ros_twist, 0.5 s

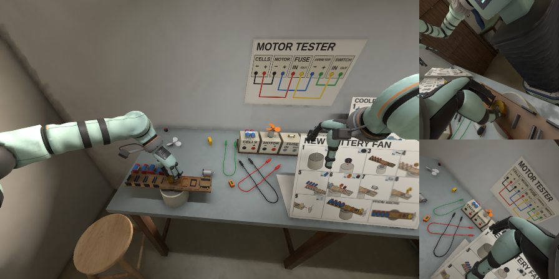R 453 -255 1116, 0 0 -100, 100 1 0, 81, tips 13 -10 103, 18 89 104, 3 90 105. L 459 173 958, -1 0 -100, 36 93 0, 23, tips 13 -24 105, 18 -61 107, 3 -57 107. Base. Camera 143 6 1395, 77 7 -64, 8 -100 -1

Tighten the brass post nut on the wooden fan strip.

right_twist: {linear: {x: -0.002, y: 0.001, z: 0.001}, angular: {x: 0.00, y: 0.00, z: 0.00}}
right_gripper: {position: 0.081}
right_thumb: {thumb_x: 0.000, thumb_y: 0.000, thumb_z: 0.000}
right_index: {index_x: 0.000, index_y: 0.000, index_z: 0.000}
right_middle: {middle_x: 0.000, middle_y: 0.000, middle_z: 0.000}
left_twist: {linear: {x: -0.002, y: 0.002, z: -0.001}, angular: {x: 0.02, y: 0.00, z: 1.77}}
left_gripper: {position: 0.018}
left_thumb: {thumb_x: 0.000, thumb_y: 0.000, thumb_z: 0.000}
left_index: {index_x: 0.000, index_y: 0.007, index_z: -0.001}
left_middle: {middle_x: 0.000, middle_y: 0.008, middle_z: -0.005}
cmd_vel: {linear: {x: 0.000, y: 0.000}, angular: {z: 0.000}}
